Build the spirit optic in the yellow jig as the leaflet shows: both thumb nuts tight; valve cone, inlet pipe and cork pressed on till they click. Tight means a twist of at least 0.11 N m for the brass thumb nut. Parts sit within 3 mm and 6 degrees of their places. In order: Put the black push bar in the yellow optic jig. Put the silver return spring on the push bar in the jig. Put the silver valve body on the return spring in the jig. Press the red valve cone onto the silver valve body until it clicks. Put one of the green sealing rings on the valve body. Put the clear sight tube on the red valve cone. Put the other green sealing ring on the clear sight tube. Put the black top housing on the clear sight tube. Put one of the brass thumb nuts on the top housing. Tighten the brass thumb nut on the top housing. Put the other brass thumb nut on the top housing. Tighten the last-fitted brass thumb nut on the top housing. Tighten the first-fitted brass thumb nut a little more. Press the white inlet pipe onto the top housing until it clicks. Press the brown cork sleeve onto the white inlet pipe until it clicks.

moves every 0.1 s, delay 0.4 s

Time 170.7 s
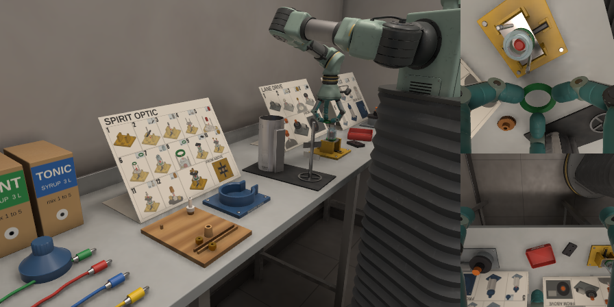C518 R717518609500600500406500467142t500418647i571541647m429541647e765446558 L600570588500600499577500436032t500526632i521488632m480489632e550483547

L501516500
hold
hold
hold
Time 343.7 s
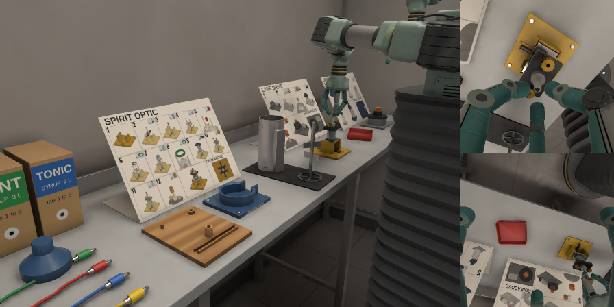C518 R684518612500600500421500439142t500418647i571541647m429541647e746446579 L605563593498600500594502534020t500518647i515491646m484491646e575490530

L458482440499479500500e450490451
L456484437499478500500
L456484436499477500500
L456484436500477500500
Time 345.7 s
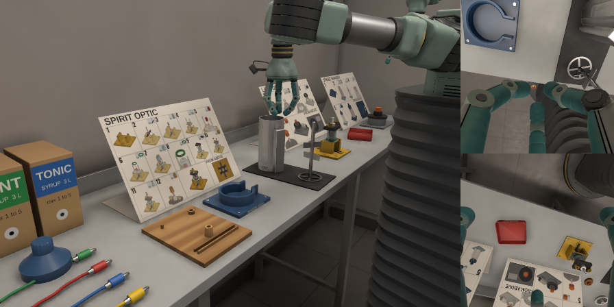C518 R684518612500600500421500439142t500418647i571541647m429541647e746446579 L532547492500600501493500600019t500517647i515491646m484491646e533489422

L460529441500479500500
L460530442500479500500
L460530442500479501500
L460529442499479501500
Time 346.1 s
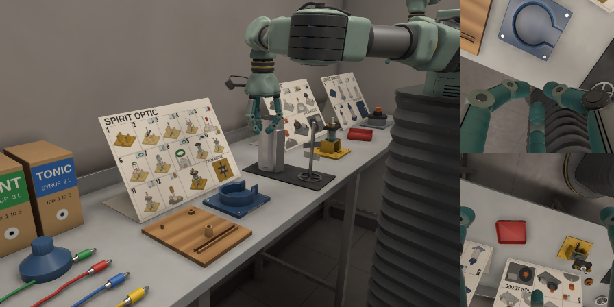C518 R684518612500600500421500439142t500418647i571541647m429541647e746446579 L517556472500600500466500594019t500517647i515491646m484491646e540497405

L461529442499479501500e508508490
L463531445500480501500e504507496
L466535449500482501500
L472538458500485501500
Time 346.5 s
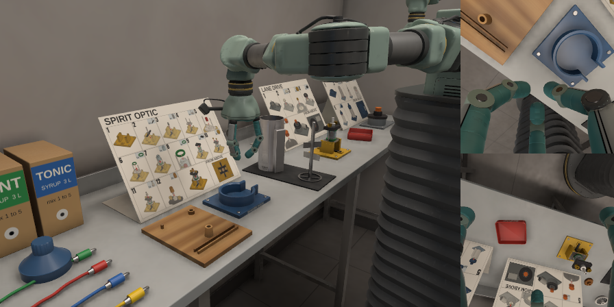C518 R684518612500600500421500439142t500418647i571541647m429541647e746446579 L503567451501600500443500582019t500517647i515491646m484491646e546502396

L480541469499489501500
L488540481499493501500
L494536491
L498526496500498501500
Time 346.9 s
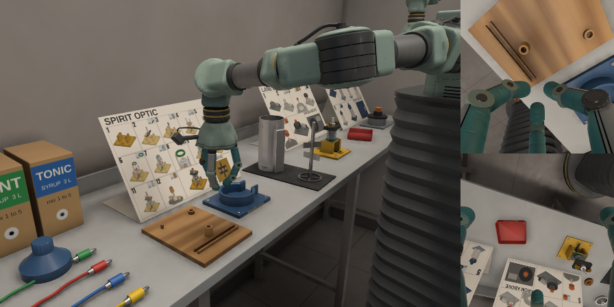C518 R684518611500600500421500439142t500418647i571541647m429541647e745447579 L490580433501600500426500567019t500517647i515491646m484491646e546504395

hold
hold
L502499500
hold
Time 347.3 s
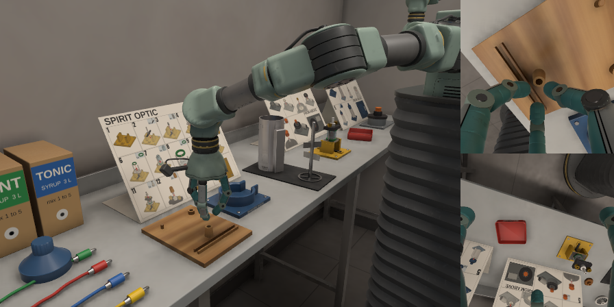C518 R683518612500600500421500439142t500418647i571541647m429541647e745447579 L486594428501600499422501563019t500517647i515491646m484491646e543504401

hold
L502506502t500507500i506497500m495497500
L503513503
L503519503
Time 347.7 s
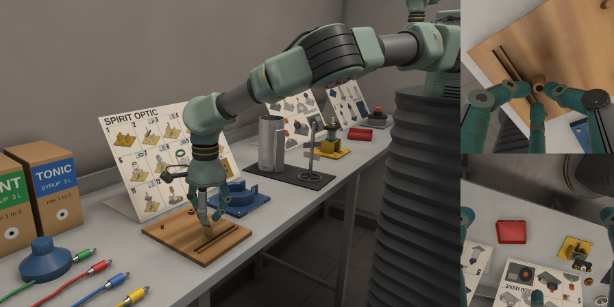C518 R684518611500600500421500439142t500418647i571541647m429541647e746447579 L486595428500600500422500562019t500517647i515491646m484491646e543504401

L503520501
L502514500
hold
hold
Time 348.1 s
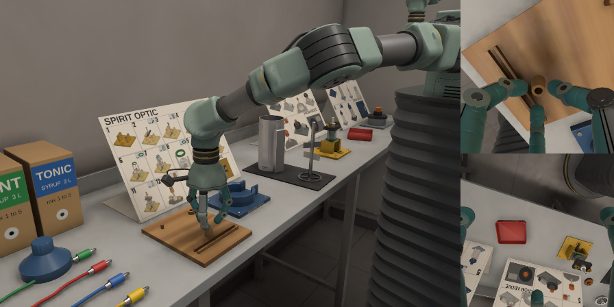C518 R684518612500600500421500439142t500418647i571541647m429541647e745447579 L486599429500600500422501562030t500524647i520489646m480489646e541504403

hold
hold
hold
L502498501
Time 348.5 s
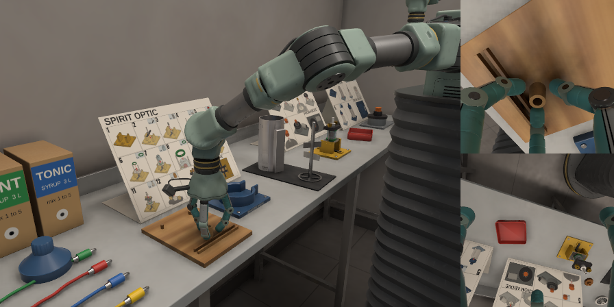C518 R684518611500600500421500439142t500418647i571541647m429541647e745447579 L487603429500600500422500562032t500524647i521488646m479488646e540505405

L503497502
hold
hold
L502498500
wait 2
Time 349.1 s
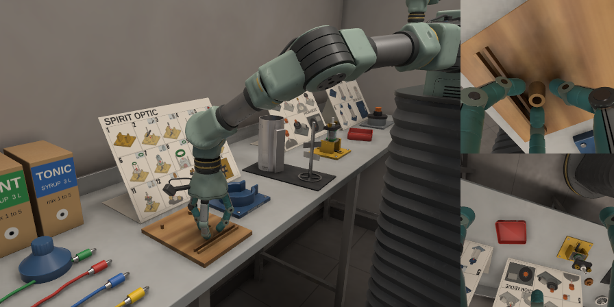C518 R683518612500600500421500439142t500418647i571541647m429541647e745447579 L487603430500600500422500562032t500524647i521488646m479488646e540505405

Lt500495500i496502500m504502500
hold
Lt500495500m504502500
Lt500495500i496502500m504503500
Lt500495500i496502500m504502500
Lt500495500i496502500m504502500
